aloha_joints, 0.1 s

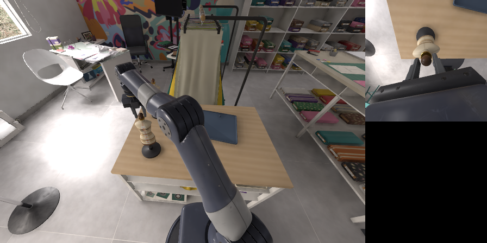R joints -45 52 34 0 95 -153, 489 427 1082, 0 -1 -100, 30 -95 1, 34. Torso joints 507. Base. Head 6 45. Camera 22 163 1534, 70 7 -71, 10 -100 0
[-0.784, 0.907, 0.585, -0.006, 1.659, -2.665, 0.31, 0.507, 0.000, 0.000, 0.000, 0.098, 0.794]

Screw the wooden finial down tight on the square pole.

[-0.784, 0.908, 0.583, -0.006, 1.661, -2.666, 0.00, 0.507, 0.000, 0.000, 0.000, 0.098, 0.794]
